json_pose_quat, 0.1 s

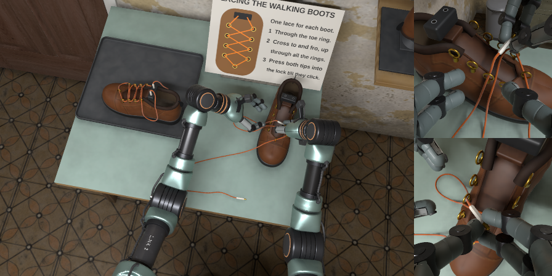R 712 -4 895, 32 38 -87, 54 -83 -16, 0, tips 0 -7 145, 12 7 146, -12 2 145. L 724 78 892, 30 -75 -59, -94 -35 -4, 36, tips 0 27 145, 12 -26 147, -12 -26 147. Base. Camera 131 58 2144, 34 11 -93, 34 -94 1
{"right": {"position": [0.712, -0.004, 0.895], "rotation": [0.144, -0.931, -0.258, -0.212], "gripper": 0.000, "thumb": [0.000, -0.007, 0.145], "index": [0.012, 0.007, 0.146], "middle": [-0.012, 0.002, 0.145]}, "left": {"position": [0.724, 0.078, 0.892], "rotation": [0.244, 0.727, -0.515, 0.382], "gripper": 0.036, "thumb": [0.000, 0.027, 0.145], "index": [0.012, -0.026, 0.147], "middle": [-0.012, -0.026, 0.147]}, "base": [0.000, 0.000, 0.000]}

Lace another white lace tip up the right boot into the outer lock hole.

{"right": {"position": [0.716, -0.008, 0.900], "rotation": [0.251, -0.903, -0.256, -0.236], "thumb": [0.000, -0.001, 0.142], "index": [0.012, 0.002, 0.144], "middle": [-0.012, -0.001, 0.144]}, "left": {"position": [0.724, 0.067, 0.908], "rotation": [0.175, 0.704, -0.558, 0.404], "index": [0.012, -0.026, 0.146]}}
